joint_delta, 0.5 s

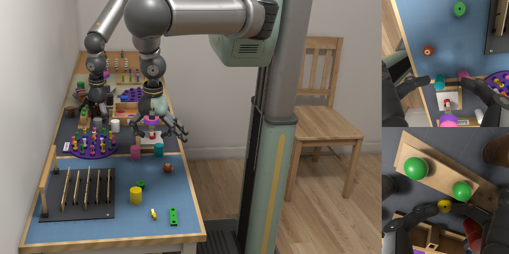R joints 91 28 -130 90 -53 -3 -151, 532 -219 3, 3 -6 -100, 54 -84 7, 18, tips 0 -19 128, 23 95 136, 0 17 130, -23 95 136. L joints 100 36 -121 136 -66 -12 -5, 337 164 113, -1 0 -100, 98 -18 -1, 48, tips 0 34 129, 23 -101 130, 0 -32 130, -23 -102 129. Torso joints 793. Base. Camera 421 1310 723, -16 -88 -44, -99 15 5

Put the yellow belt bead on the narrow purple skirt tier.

R578532526580439526531485t500503499i500495503m500494498r500495503 L500500500501500500501501t500501500i500499499m500500500r500500500 B500500500
